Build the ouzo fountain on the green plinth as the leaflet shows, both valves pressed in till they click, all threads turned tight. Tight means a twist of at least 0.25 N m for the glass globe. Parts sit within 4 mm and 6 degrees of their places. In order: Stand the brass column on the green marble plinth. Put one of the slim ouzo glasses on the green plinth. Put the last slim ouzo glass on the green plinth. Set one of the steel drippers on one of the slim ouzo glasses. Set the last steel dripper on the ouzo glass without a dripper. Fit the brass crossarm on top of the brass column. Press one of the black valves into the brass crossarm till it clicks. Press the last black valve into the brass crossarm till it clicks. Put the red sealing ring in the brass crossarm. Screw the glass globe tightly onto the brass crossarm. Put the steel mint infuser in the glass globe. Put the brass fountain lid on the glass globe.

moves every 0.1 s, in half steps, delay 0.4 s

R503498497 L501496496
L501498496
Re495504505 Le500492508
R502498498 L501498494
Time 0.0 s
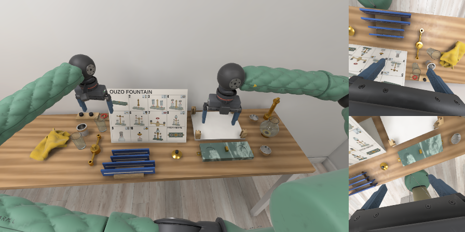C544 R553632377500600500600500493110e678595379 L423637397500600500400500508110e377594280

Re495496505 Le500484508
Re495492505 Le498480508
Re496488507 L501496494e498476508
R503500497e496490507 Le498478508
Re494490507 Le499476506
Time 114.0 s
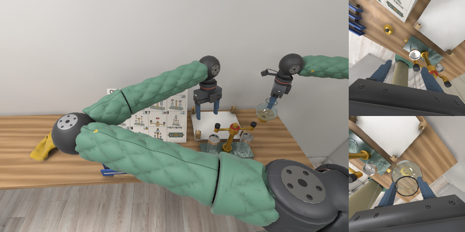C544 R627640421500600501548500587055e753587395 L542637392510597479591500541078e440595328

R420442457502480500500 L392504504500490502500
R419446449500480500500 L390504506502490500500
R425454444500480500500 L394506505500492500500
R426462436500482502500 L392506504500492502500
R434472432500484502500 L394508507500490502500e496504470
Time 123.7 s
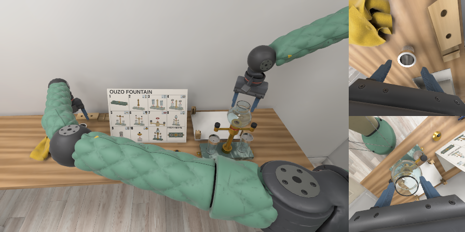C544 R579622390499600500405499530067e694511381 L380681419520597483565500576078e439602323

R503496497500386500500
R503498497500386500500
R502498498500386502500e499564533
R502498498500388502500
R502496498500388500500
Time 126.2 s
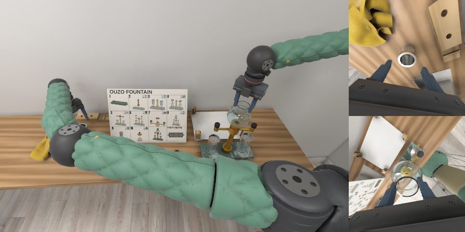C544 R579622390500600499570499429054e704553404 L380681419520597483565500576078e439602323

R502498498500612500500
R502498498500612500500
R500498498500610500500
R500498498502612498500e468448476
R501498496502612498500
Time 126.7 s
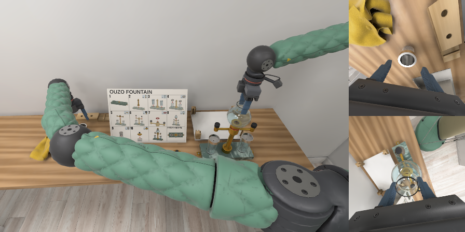C544 R579622390500600499477499403054e703541399 L380681419520597483565500576078e439602323

R503498497502610500500e466444470
R502498498500612500500
R502498498500614500500
R502498498500612500500e454442459
R502498498502612500500
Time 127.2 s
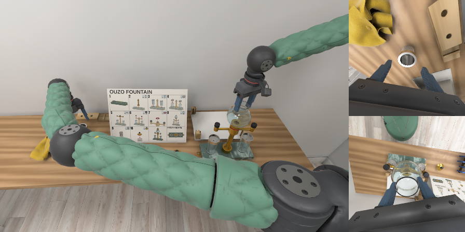C544 R579622390500600500406499466054e700526392 L380681419520597483565500576078e439602323

R502498498502612498500
R502498498500610498500
R504498499500598498500
R504498499502582500500
R504498499502548498500
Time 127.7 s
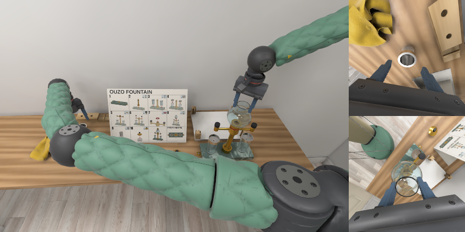C544 R579623390499600500429499570054e690505377 L380681419520597483565500576078e439602323

R504496499502518498500
hold
hold
hold
R502496498502498498513
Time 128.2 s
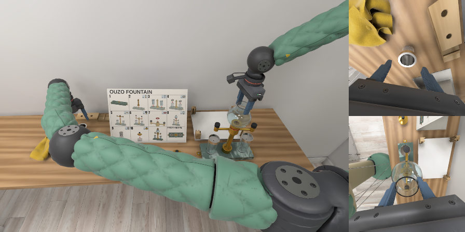C544 R579623390499600500479500598054e683496368 L380681419520597483565500576078e439602323

R503496497502492498500
R503496497502468498500
R501498496500438500500
R500500498500412500500
R502498500500396500500
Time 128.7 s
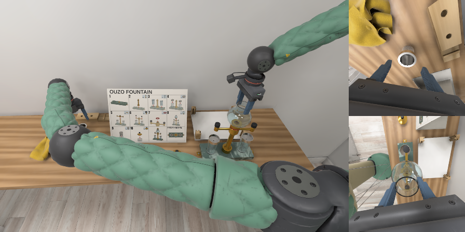C544 R579623390500600500478500598064e683496368 L380680419520597483565500576078e439602323

R502498498500390500500
R503498497500388500500
R501498494500388500500
R501498496500390500500
R503498497500388500500
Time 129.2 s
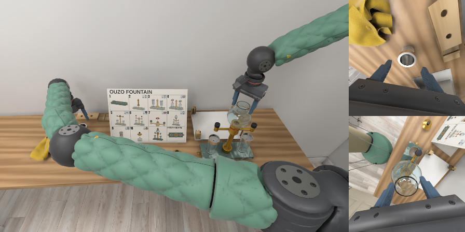C544 R579623390500600500421500562067e690506377 L380681419520597483565500576078e439602323

R502498498500388502500e509572543
R502498498500386502500
R503498497500386500500
R503498495500386500500
R501498496500388500500e497564532
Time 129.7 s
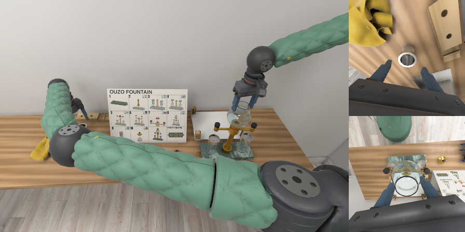C544 R579623390500600499410499457067e700527392 L380681419520597483565500576078e439602323

R502498498500388500500
R502496498500388500500
R502498498500388500500e493556523
R503498497500386500500
R501498496500388500500
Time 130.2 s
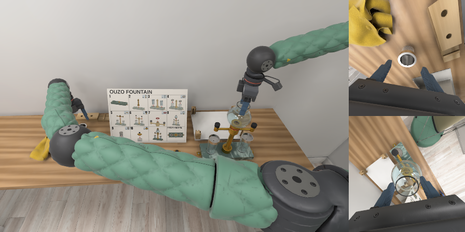C544 R579623390500600499480499402067e703539398 L380680419520597483565500576078e438602323

R503498497500388500500e490550518
R502498498500388500500
R502496498500390500500
R503496497500402500500
R503498497500418500483e491532510
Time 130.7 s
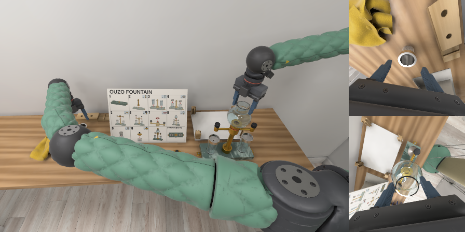C544 R579623390501600500572499430067e704552403 L380681419520597483565500576078e438602323

R501498496500454500500
R500498498500490500500
R501498496500530500500
R502498498500560500500
R502498498500588500500
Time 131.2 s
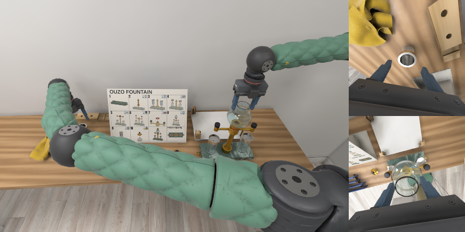C544 R579623390501600500600499508067e704561406 L380681419520597483565500576078e438602323

R502498498500604500494e487470493
R503498497500610500500
R503498497502612500500
R503498497502614498500e484460488
R502498498500612498500
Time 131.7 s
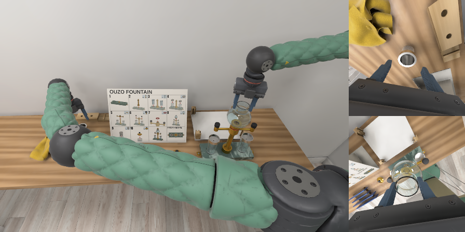C544 R579623390501600499593499464054e704559405 L380681419520597483565500576078e439602323

R500498498500612500500e481458485
R502498498500612500500
R502498498500612500500
R503498497500614498500e473454482
R503498497500612498500
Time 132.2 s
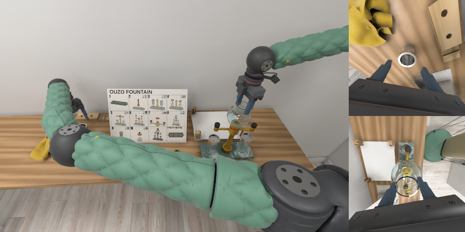C544 R579623390500600499519499402054e704547402 L380681419520597483565500576078e439602323

R501498496500612498500
R500498498500612500500e469448474
R502498498500614500500
R502498498500612500500
R502498498500612500500
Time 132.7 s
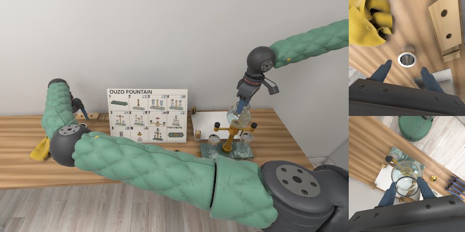C544 R579623390499600499427499431054e702534396 L380681419520597483565500576078e439602323

R500498498500612498500
R500498498502612498500e451440456
R502498498502610500500
R504498499502608500500
R502498498500598500500
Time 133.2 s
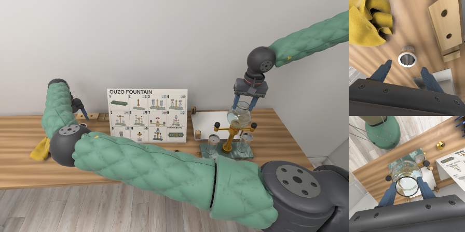C544 R579623390499600499404499526054e697518387 L380681419520597483565500576078e439602323

R502498498500582500500
R502496498500550498500
hold
hold
hold
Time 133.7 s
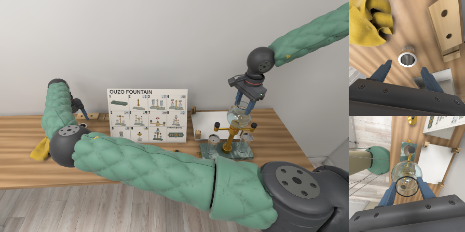C544 R579623390499600500465500593054e687502373 L380680419520597483565500576078e439602323

R505496497502500500500
R503496497
R503496497502498500513
L503496497
R502496498500482500500
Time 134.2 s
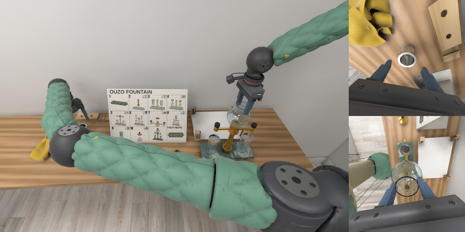C544 R579623390500600500478500598054e685498370 L380681419520597483565500576078e439602323

R500498498500454500500
R502498498500426500500
R502498498500406500500
R502498498500394500500
R502498498500392500500
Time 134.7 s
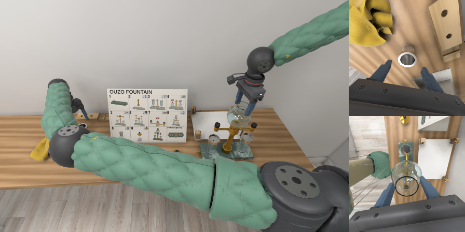C544 R579623390500600501463499593067e686500372 L380681419520597483565500576078e438602323

R501498496500392500500
R501498496500390500500e513572552
R501498496500390500500
R503498497500390500500
R503498497500390500500
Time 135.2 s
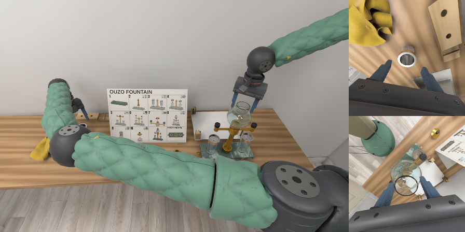C544 R579623390500600500407500537067e694513383 L380681419520597483565500576078e438602323

R503498497500390502500e504568536
R503498497500390502500
R503498497500388500500
R501498496500388500500
R501498496500390500500e492554525
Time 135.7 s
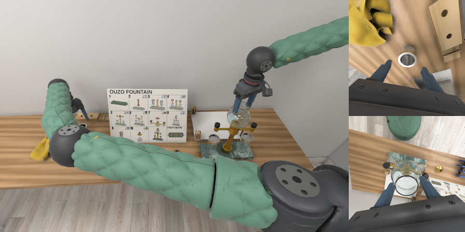C544 R579623390500600499418500443067e700530394 L380681419520597483565500576078e438602323

R502498498500390500500
R502496498500390500500
R502498498500392500500
R503498497500390502500e492550519
R503498497500390500500
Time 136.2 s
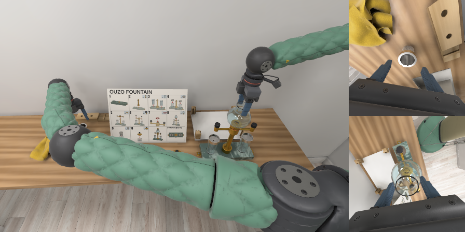C544 R579623390500600499504499400067e703544400 L380681419520597483565500576078e438602323

R503496497500390500500
R501498496500394500500
R502498498500408500500
R502498498500436500483e488524508
hold
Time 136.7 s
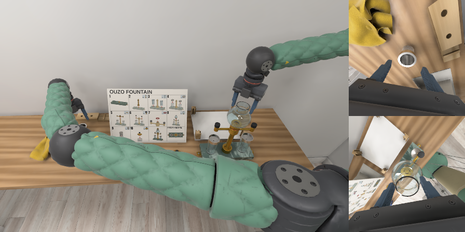C544 R579623390501600500585499448067e704555404 L380680419520597483565500576078e438601323

R503496497500510500500
R503498497500544500500
R503498497500572500500
R501498496500594500494
R501498496500602500500e483470492
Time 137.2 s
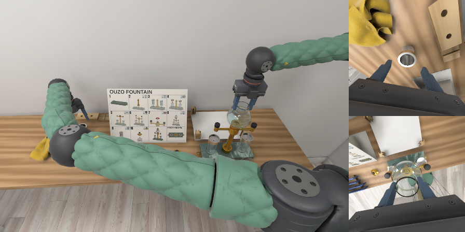C544 R579623390501600500600499501054e704562406 L380681419520597483565500576078e438602323

R500498498500608500500
R502498498500608500500
R502498498500606500500e484462488
R502498498502606498500
R503498497502608498500
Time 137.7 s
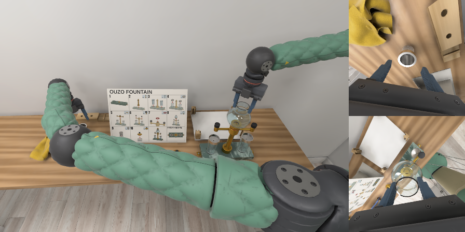C544 R579623390500600499575499433054e704556405 L380681419520597483565500576078e438602323

R503498497500608498500
R502498498500610500500e479458483
R502498498500606500500
R502498498500608500500
R501498496500606498500
